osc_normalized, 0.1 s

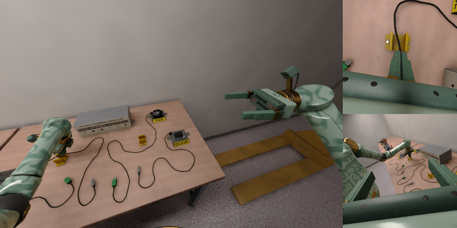R 410 -187 404, -2 100 -8, 99 1 -15, 110. L 416 585 63, -7 41 -91, 98 19 1, 1. Base. Camera 122 3 615, 75 3 -67, 3 -100 0

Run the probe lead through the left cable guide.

[0.000, 0.000, 0.000, 0.000, 0.000, 0.000, -1.00, 0.004, -0.004, -0.071, 0.000, 0.000, 0.000, 1.00, 0.000, 0.000, 0.000]
